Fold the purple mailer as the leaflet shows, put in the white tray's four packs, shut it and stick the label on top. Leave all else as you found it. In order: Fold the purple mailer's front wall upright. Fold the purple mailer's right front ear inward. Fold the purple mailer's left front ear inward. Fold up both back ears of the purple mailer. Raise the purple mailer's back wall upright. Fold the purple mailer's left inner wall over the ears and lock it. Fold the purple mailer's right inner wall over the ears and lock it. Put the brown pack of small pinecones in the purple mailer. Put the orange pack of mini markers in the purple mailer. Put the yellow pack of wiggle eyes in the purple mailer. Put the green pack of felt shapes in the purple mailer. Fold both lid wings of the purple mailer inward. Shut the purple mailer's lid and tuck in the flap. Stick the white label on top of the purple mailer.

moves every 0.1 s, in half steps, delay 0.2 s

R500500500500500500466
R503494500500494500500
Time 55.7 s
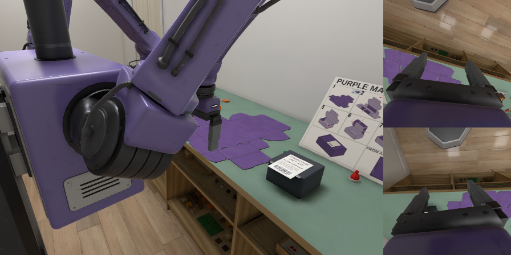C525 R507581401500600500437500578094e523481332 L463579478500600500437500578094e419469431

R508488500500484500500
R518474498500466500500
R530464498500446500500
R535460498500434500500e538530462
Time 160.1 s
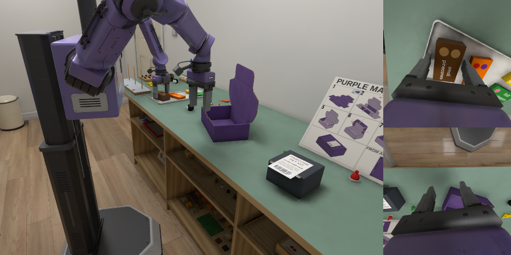C525 R509577458500600500435500576060e473489390 L457614612500600500572500569075e428485586

L500500500500500500497
hold
L500500500500500500497
hold
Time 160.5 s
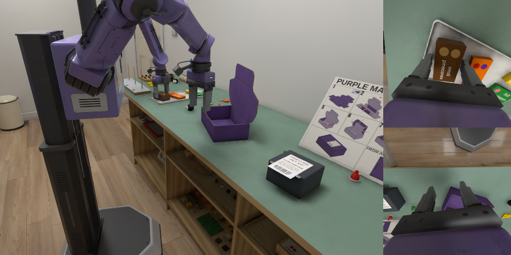C525 R509577458500600500435500576060e473489390 L457614612500600500572500569069e428485586

L500498500500500500497
hold
L499500499500500500497
L499500499
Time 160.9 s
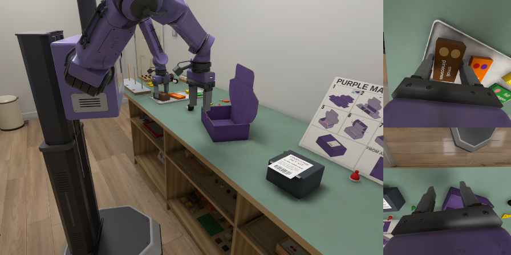C525 R509577458500600500435500576060e473489390 L457614612500600500572500569063e428485586

L500500500500500500497
hold
L500500500500500500497
hold
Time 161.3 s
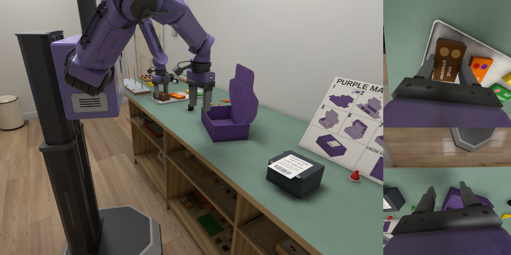C525 R509577458500600500435500576060e473489390 L457614612500600500572500569057e428485586

L500500500500500500497
L500500500
hold
hold
hold
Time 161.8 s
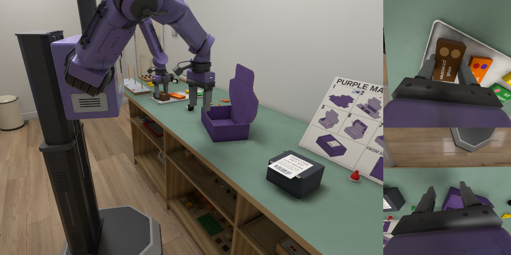C525 R509577458500600500435500576060e473489390 L457614612500600500572500569054e428485586

L500482500
L500462500
L504428496
L511406488500496500500e473450436
L536408468500490500500e493452422
L559430446500482500500
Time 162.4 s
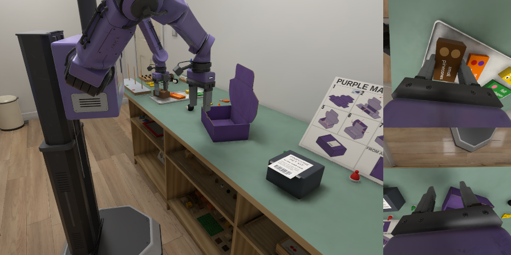C525 R509577459500600500435500576060e473489390 L457606612500600500572500570054e423479580

L581458428499478501500
L591478421499474501500
L595488419499474501500
L595490417500474500500
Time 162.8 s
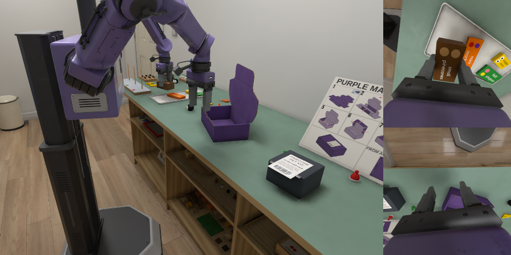C525 R509577458500600500435500576060e473489390 L468594602500600500564500577054e428474567

L597490415499474499500
L597490415499474499500
L597490415499472499500
L595490417499472499500
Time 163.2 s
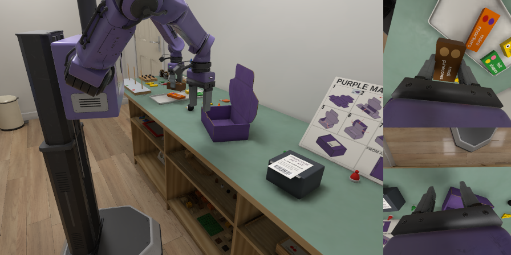C525 R509577458500600500435500576060e473489390 L485592588499600501551500586054e439475557

L595490417499472499500
L595490417499474499500
L595490417499474499500
L594490415499474499500
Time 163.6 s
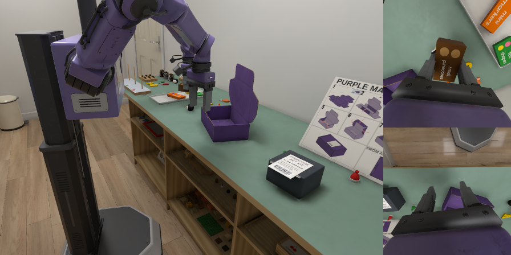C525 R509577458500600500435500576060e473489390 L502590573499600500535500594054e447478547

L588492410500474500500
L579496401500476500500e535530457
L565500393500478500500e526526472
L552504387500478497500e521522489
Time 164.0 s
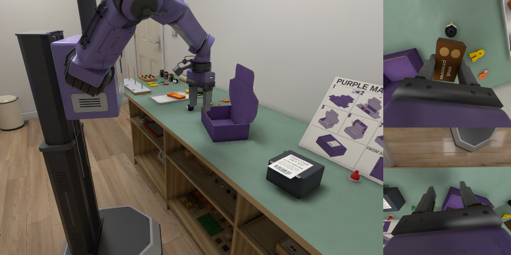C525 R509577458500600500435500576060e473489390 L518589558499600500520500598054e455484537

L543504384500478497500e520520494
L540506381499480499500e524524495
L539506380499480499500e528528494
L537508379499480499500e531536491
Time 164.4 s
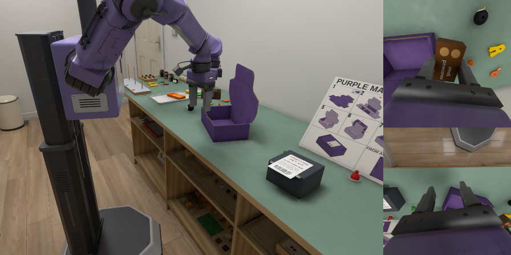C525 R509577458500600500435500576060e473489390 L528589537500600501506499600054e459488535

L536506380499480499500e532540489
L536506380499482499500e538550486
L536506383500482500500e541558483
L535506387500482500500e539564479
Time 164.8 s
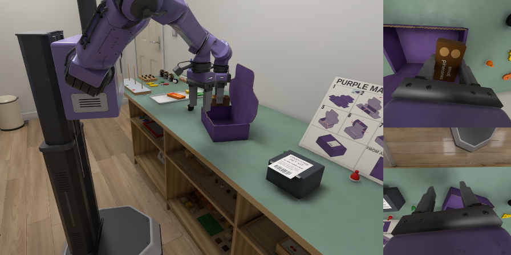C525 R509577458500600500435500576060e473489390 L535590516500600500494500600054e465495533

L530504407499484499500e532558481
L521504434499488499500e522546485
L512502464e511526494
hold
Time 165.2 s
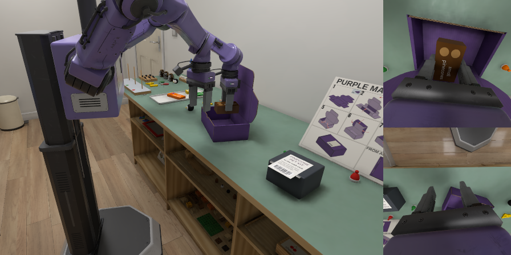C525 R509577458500600500435500576060e473489390 L541591497500600500484499599054e471506530

hold
hold
hold
L500538500e513522510
